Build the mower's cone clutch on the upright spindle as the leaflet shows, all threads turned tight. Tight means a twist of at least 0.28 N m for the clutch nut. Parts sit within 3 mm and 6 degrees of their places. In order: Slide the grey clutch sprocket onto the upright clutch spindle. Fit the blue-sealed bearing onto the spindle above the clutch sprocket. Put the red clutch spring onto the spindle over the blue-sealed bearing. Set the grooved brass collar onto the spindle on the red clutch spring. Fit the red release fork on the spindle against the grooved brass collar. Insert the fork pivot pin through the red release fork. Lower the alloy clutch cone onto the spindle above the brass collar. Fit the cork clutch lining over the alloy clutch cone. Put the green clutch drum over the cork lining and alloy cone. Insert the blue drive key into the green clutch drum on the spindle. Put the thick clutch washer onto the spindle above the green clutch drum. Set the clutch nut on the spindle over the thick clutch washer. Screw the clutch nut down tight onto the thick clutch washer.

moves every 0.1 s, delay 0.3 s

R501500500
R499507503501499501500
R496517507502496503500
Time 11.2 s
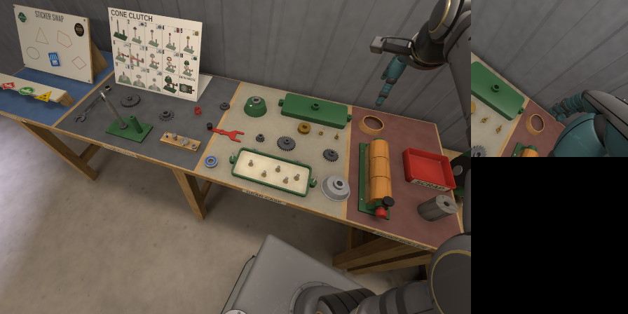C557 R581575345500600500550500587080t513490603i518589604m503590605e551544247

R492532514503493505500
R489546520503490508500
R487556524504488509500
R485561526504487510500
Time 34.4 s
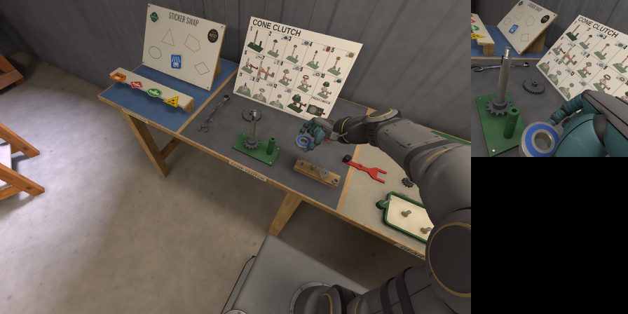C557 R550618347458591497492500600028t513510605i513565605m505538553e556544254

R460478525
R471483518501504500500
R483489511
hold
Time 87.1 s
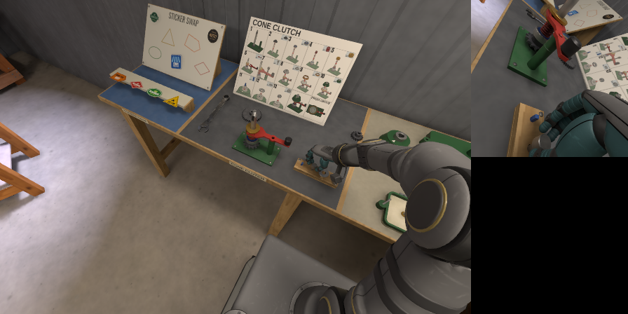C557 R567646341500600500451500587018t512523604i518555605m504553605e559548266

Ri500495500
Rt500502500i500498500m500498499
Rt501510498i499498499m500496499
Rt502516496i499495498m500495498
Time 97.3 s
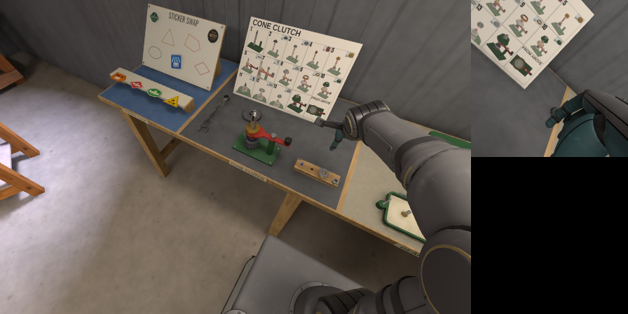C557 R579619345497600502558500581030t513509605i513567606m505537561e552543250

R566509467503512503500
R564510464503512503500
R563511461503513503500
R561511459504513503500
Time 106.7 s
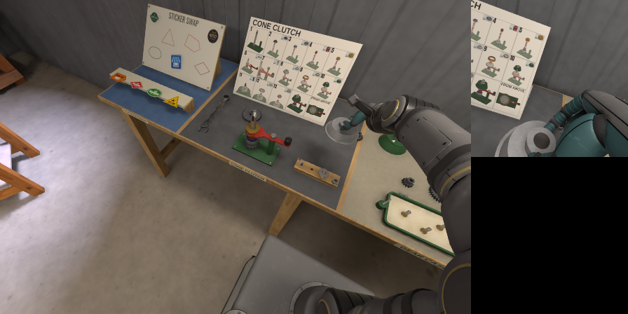C556 R578608352470591529569500572017t512518604i512559605m505538552e551544246

R429489513500490501500
R432489512500490501500
R441491510500491500500
R454492508501493500500
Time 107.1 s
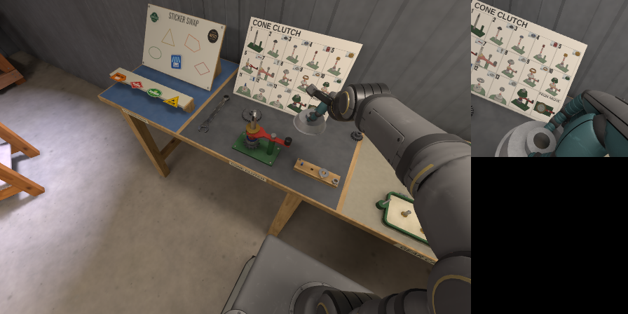C557 R553602357466591525560500580017t512518604i512559605m505538552e551542246

R470495505501495500500
R484496503
hold
R499498500500499501500
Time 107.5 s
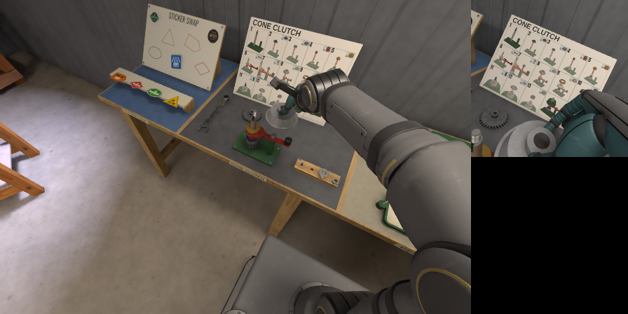C557 R534600360464591522552500585017t512518604i512559605m505538552e550543249

hold
hold
hold
R493499505
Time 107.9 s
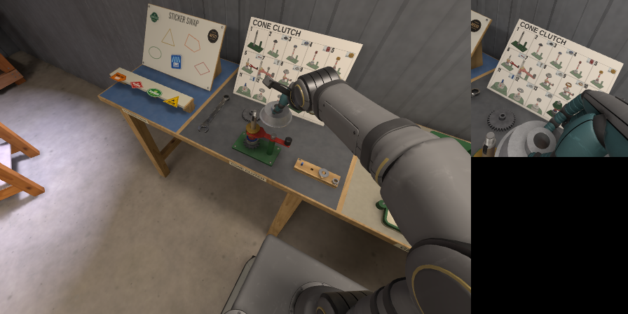C557 R531599360464591521550500586017t512518604i512559605m505538552e549543250

R483500510501500501500
R475501515501500502500
R472501517
R472501516501500503500
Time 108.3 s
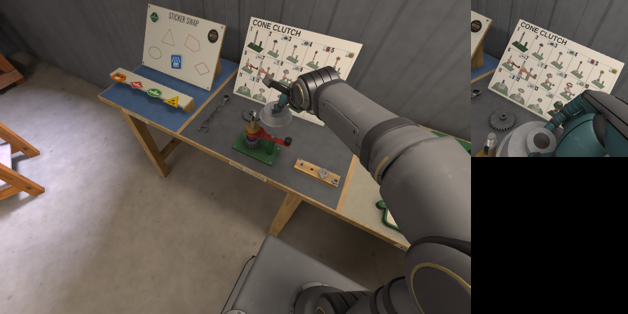C557 R530599361463591521550500587017t512518604i512559605m505538552e549543251

R475503514
R482507510
R491512506501500501500e493504509
R497516503
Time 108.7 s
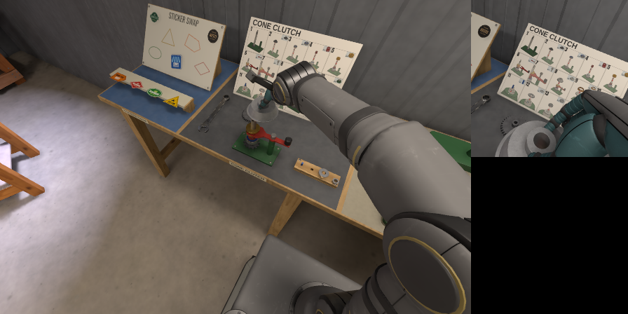C556 R519602367461590522550500587017t512518604i512559605m505538552e546546257

R500519501
R501523500
R501528499
R501532499
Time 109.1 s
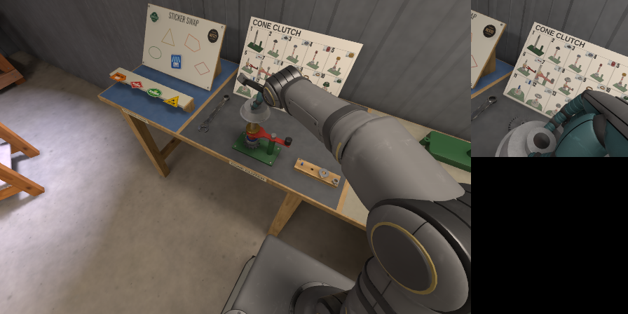C556 R515606369460589522550500587017t512518604i512559605m505538552e544547261

R502534499
R501529499
R501522499
R501513499
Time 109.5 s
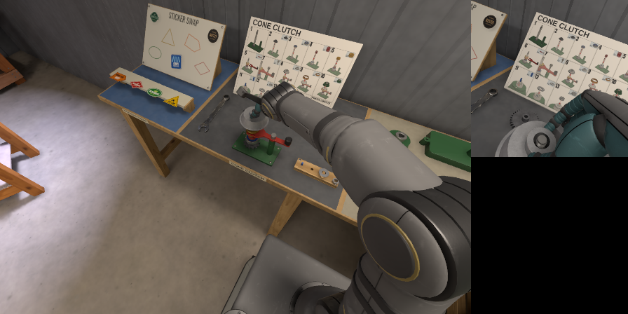C557 R517614369460589523550500587017t512518604i512559605m505538552e545546262

hold
hold
hold
hold
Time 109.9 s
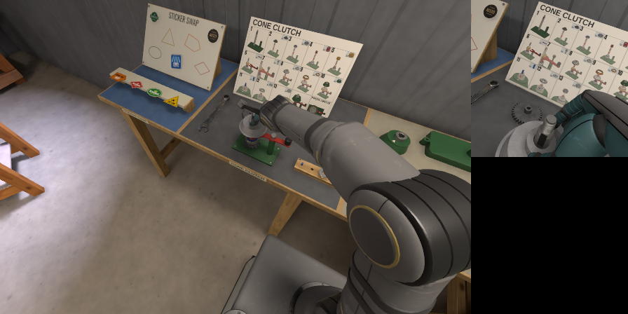C556 R515623369460589523550500587017t512518604i512559605m505538552e541549266

hold
Rt501509498i501492498
R501500500t499500500i500499500
Rt500499500i500501500
Rt500498500i500501500
Rt500498500i500502500
Rt500497500i500503500
Rt500494500i500507500m500499504
Rt501493500i501508500m500500505
Rt500493500i501508500m500500505
Rt500496500i501504500m500500505
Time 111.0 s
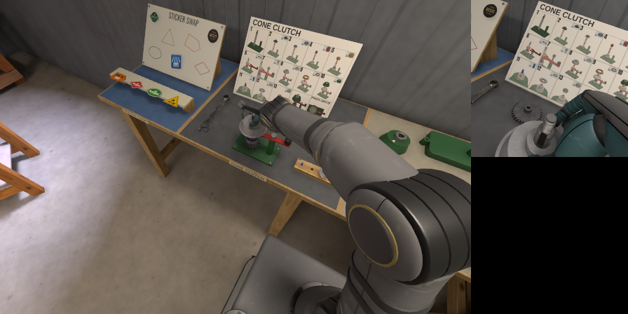C557 R517621369460589523550500587022t512515604i512562605m505538553e543548265

Rt500499500i500499500m500500505
Rt500501500m500499504
R502496500t500502500
R503491499
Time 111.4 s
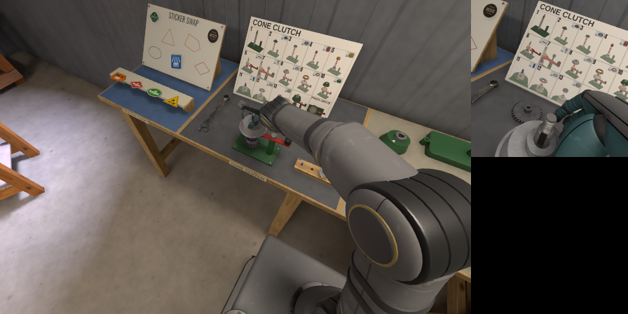C557 R517622369460589523550500587032t513509604i513570605m505537559e543548265

R510489498500503501500t500502500
R520489496499508502500
R535493493499514503500
R552498491499518503500
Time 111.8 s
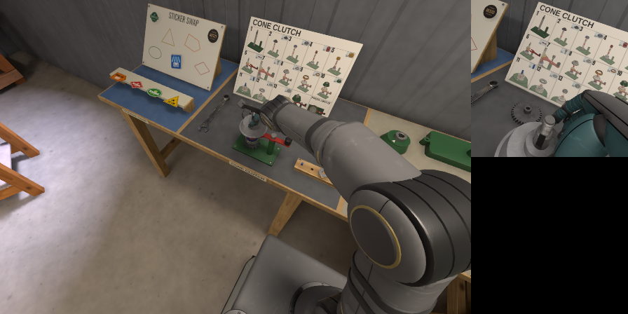C557 R518620369460589523550500587029t513510604i513568605m505536562e543548265

R564502489499520503500
R572506488499521503500
R574508488499521503500
R575510488499520503500
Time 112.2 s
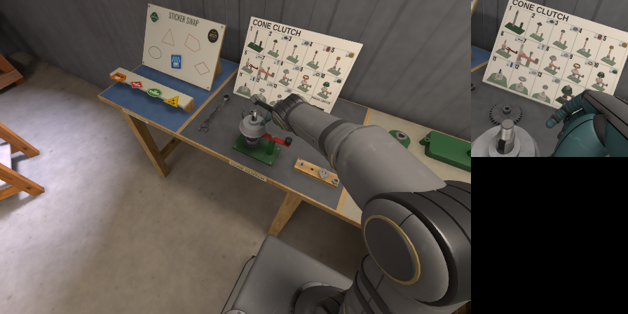C557 R529618367462588528562503578028t513511604i513568605m505536562e545546261

R574511489499520503500
R575512489499520503500
R575513489499520504500
R575513489500520504500
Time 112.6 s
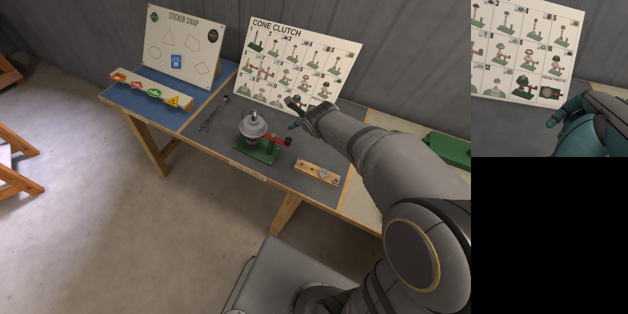C557 R553621363466587536579506562028t513511604i513568605m505536562e548545258

R574512490500520504500
R574512490500520503500
R574512490500520503500
R574512489501520503500
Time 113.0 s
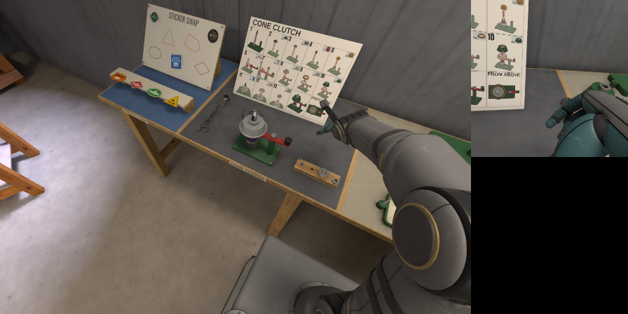C557 R577625360471586542590510543028t513511604i513568605m505536562e551545260

R575512489501520503500
R575512489501521504500
R574512489501521504500
R574512489502521504500
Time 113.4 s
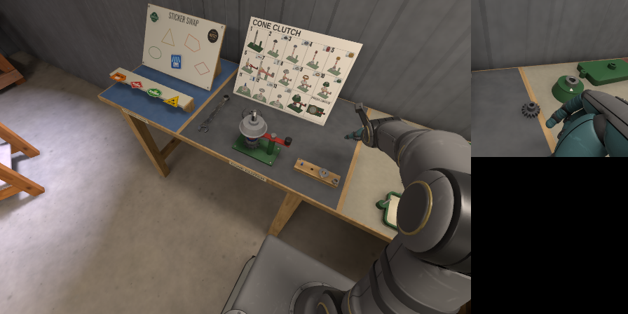C557 R601629357477585548597514521028t513511604i513568605m505536562e556547265

R572512490502520503500
R569512490502519503500
R560510492502516502500
R547508493501513501500
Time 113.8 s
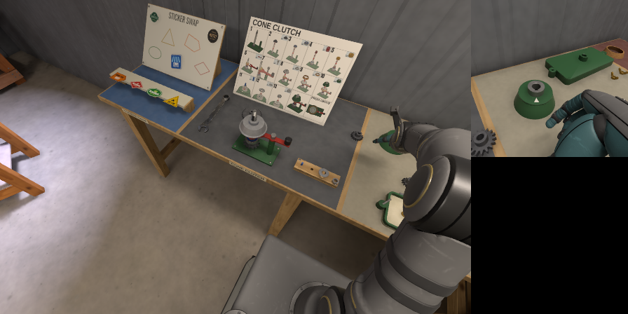C556 R623635355485583554598518499028t513511604i513568605m505536562e561554272

R532505495501509501500
R517503497
hold
hold
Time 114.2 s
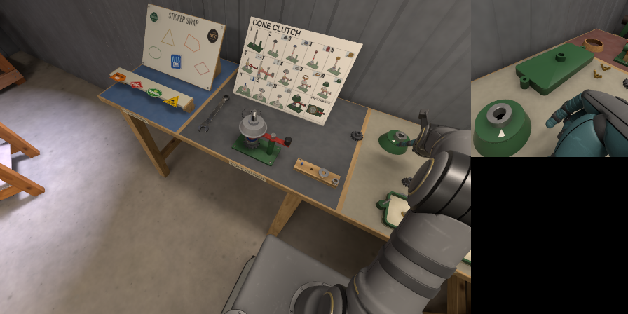C556 R642638352493582557596521482028t513511604i513568605m505536562e569560278

hold
hold
B501497500
B503489500
B505478500
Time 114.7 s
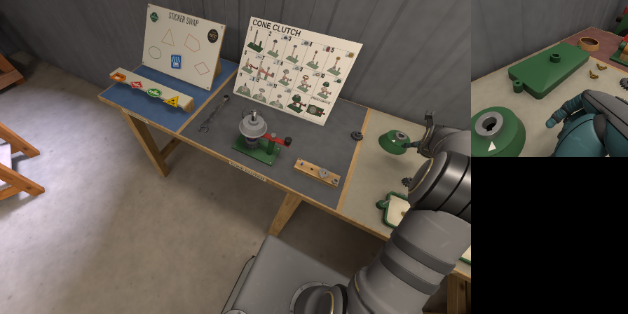C556 R645639352494582557596521480028t513511604i513568605m505536562e571562279

B508467500
B511457500
B514449500
B515443500
